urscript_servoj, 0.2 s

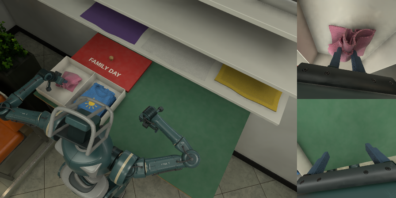R joints 104 53 -84 130 -77 95 -98, 343 -173 179, 9 3 -100, -8 -100 -3, 101. L joints 95 114 -97 116 85 -61 4, 341 529 85, 46 1 -89, -1 100 1, 27. Torso joints 313. Base. Camera -132 -388 1420, 44 22 -87, 53 -85 5
servoj([1.8237, 0.9264, -1.4696, 2.2656, -1.3436, 1.6584, -1.7030]) # right
rq_move(22) # right
servoj([1.6642, 1.9880, -1.6950, 2.0318, 1.4832, -1.0705, 0.0674]) # left
rq_move(191) # left
set_torso([0.313])
set_base([0.000, 0.000, 0.0000])

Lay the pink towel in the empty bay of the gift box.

servoj([1.6649, 1.9882, -1.6885, 2.0326, 1.4859, -1.0767, 0.0676]) # left
rq_move(181) # left
